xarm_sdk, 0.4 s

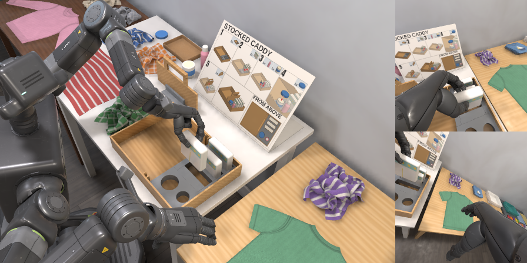R 359 -403 1076, 0 0 -100, 100 0 0, 96, tips 15 -12 123, 21 106 124, 4 106 125, -13 107 122, -28 104 102. L 480 -118 1037, 13 -45 -88, -93 -36 5, 23, tips 16 -27 124, 24 -65 125, 6 -65 125, -10 -43 56, -22 -42 51. Base. Camera 281 -717 1805, 22 62 -76, 94 -33 1
right.set_servo_cartesian([358.8, -402.9, 1076.2, -180.0, -0.1, 90.0])
right.set_gripper_position(850)
right.move_thumb(15.0, -12.0, 123.1)
right.move_index(21.1, 105.6, 124.2)
right.move_middle(4.0, 106.3, 125.3)
right.move_ring(-12.5, 106.7, 121.6)
right.move_little(-28.1, 104.4, 102.2)
left.set_servo_cartesian([480.1, -118.2, 1036.7, 176.9, -28.0, -67.7])
left.set_gripper_position(207)
left.move_thumb(15.6, -26.7, 124.1)
left.move_index(24.1, -64.6, 125.3)
left.move_middle(6.4, -65.5, 125.3)
left.move_ring(-10.1, -43.3, 55.7)
left.move_little(-22.0, -41.5, 50.7)
base.move(0.0, 0.0, 0.0)

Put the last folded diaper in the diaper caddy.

right.set_servo_cartesian([359.0, -402.8, 1076.4, -179.9, -0.1, 90.0])
left.set_servo_cartesian([488.1, -129.4, 993.4, 176.9, -28.2, -67.9])
left.set_gripper_position(76)
left.move_thumb(17.4, -38.5, 121.1)
left.move_index(23.2, -58.3, 123.6)
left.move_middle(6.2, -61.2, 123.9)
left.move_ring(-10.2, -43.5, 55.6)
left.move_little(-21.3, -41.7, 51.4)
base.move(0.0, 0.2, 0.0)
